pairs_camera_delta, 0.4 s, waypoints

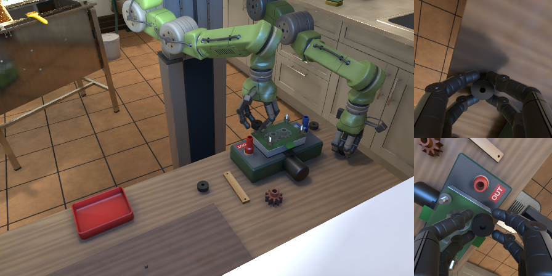R 147 -44 949, 3 79 61, -88 -27 40, 26, tips 18 -21 147, 18 21 147, -18 21 147, -18 -21 147. L 435 37 1020, 3 79 61, -69 46 -56, 8, tips 19 11 145, 18 -13 146, -18 -12 145, -18 11 145. Base. Camera 1548, -3 -79 -61

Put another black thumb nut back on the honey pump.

R: position x=+0 y=+0 z=+0 rotation rx=-2.0 ry=-39.4 rz=-30.4 grip=-4 thumb thumb_x=+0 thumb_y=+4 thumb_z=+0 index index_x=+0 index_y=-3 index_z=+0 middle middle_x=+0 middle_y=-3 middle_z=+0 ring ring_x=+0 ring_y=+3 ring_z=+0 | L: position x=+0 y=+0 z=+0 rotation rx=-0.1 ry=+0.5 rz=+0.4 grip=-8 thumb thumb_x=-1 thumb_y=-6 thumb_z=-2 index index_x=-1 index_y=+9 index_z=-3 middle middle_x=-1 middle_y=+10 middle_z=-4 ring ring_x=-1 ring_y=-11 ring_z=-4 | base forward=+0 left=-1 turn_left=+0.0
